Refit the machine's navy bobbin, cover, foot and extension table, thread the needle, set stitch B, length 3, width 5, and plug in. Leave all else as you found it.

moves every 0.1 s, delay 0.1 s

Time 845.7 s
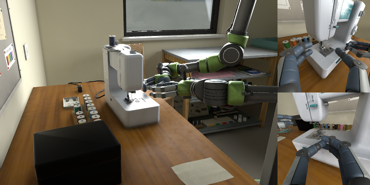C520 R507586493430510430429500571000t500499643i512503645m488502645e607551511 L515575455410515540541503591063t500541645i512461647m488461647e641551395

L468504465492500513500
L464505473
L465505486
L468503496
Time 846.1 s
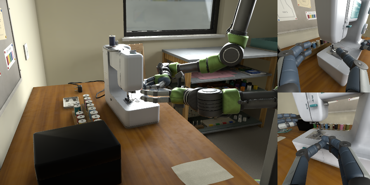C520 R507586493430510430429500571000t500499643i512503645m488502645e607551511 L507575445408506539540516590065t500542645i512459647m488459647e634551397

L472503503
L475501507
L481501509
L487500509
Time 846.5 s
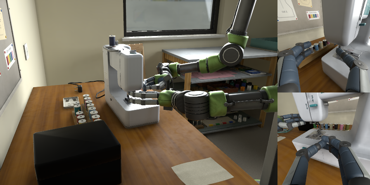C520 R507586493430510430429500571000t500499643i512503645m488502645e607551511 L496577444408505539539517590065t500542645i512459647m488459647e624551398

hold
hold
hold
hold
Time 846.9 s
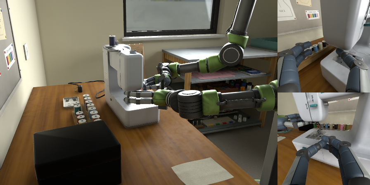C520 R507586493430510430429500571000t500499643i512503645m488502645e607551511 L493577446408505539539517590065t500542645i512459647m488459647e620550399

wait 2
L501499501
L500499502
L500499503
L500499503
L500499504
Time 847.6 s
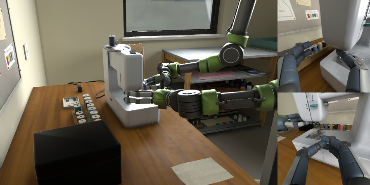C520 R507586493430510430429500571000t500499643i512503645m488502645e607551511 L493577447408505539539517590065t500541645i512459647m488459647e620550399

L499499504t500502500
L499499505
L498499505500500500500t500504501
L501499500t500505501
